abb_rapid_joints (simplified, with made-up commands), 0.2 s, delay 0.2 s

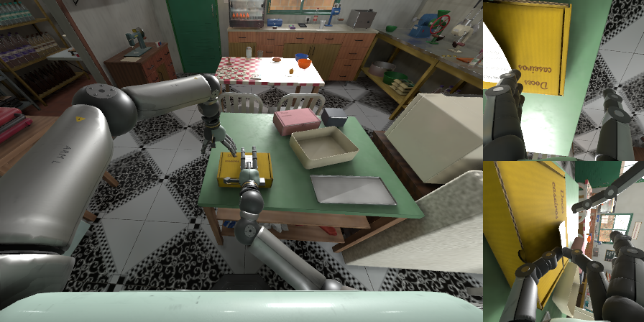R joints 6 5 -53 111 62 -40 -16, 577 -30 113, 93 0 -38, 38 0 93, 0, tips 0 -9 145, 23 78 145, 0 3 146, -23 88 140. L joints 97 10 -112 56 -74 19 46, 665 105 122, 1 -5 -100, 3 100 -5, 126, tips 0 76 145, 23 -74 147, 0 -74 147, -23 -74 147. Torso joints 717. Base. Head 0 49. Camera 133 0 660, 66 0 -75, 0 -100 0
T_ROB_R: MoveAbsJ [6.3,4.8,-53.0,111.3,62.5,-40.1,-16.1], v10, fine, tool0;
T_ROB_R: g_MoveTo 0.0;
T_ROB_R: Set_thumb [0.0,-9.1,144.8];
T_ROB_R: Set_index [23.0,78.3,144.6];
T_ROB_R: Set_middle [0.0,3.2,146.4];
T_ROB_R: Set_ring [-23.0,87.6,140.4];
T_ROB_L: MoveAbsJ [97.3,10.0,-112.2,55.7,-73.8,19.3,45.6], v10, fine, tool0;
T_ROB_L: g_MoveTo 126.1;
T_ROB_L: Set_thumb [0.0,75.7,145.1];
T_ROB_L: Set_index [23.0,-73.8,146.9];
T_ROB_L: Set_middle [0.0,-73.9,146.9];
T_ROB_L: Set_ring [-23.0,-74.3,146.7];
Set_torso [716.5];
Set_base [0.0,0.0,0.0];
Set_head [-0.1,48.7];

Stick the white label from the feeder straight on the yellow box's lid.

T_ROB_R: Set_thumb [0.0,5.4,138.0];
T_ROB_R: Set_index [23.0,77.6,145.0];
T_ROB_R: Set_middle [0.0,-19.2,133.4];
T_ROB_R: Set_ring [-23.0,80.8,144.1];
T_ROB_L: MoveAbsJ [96.1,3.5,-113.4,48.6,-74.3,20.8,45.3], v150, fine, tool0;
T_ROB_L: Set_thumb [0.0,75.2,145.0];
T_ROB_L: Set_index [23.0,-73.0,146.7];
T_ROB_L: Set_middle [0.0,-73.8,147.0];
T_ROB_L: Set_ring [-23.0,-73.9,146.9];
Set_base [0.1,-0.1,0.0];
Set_head [0.0,48.7];
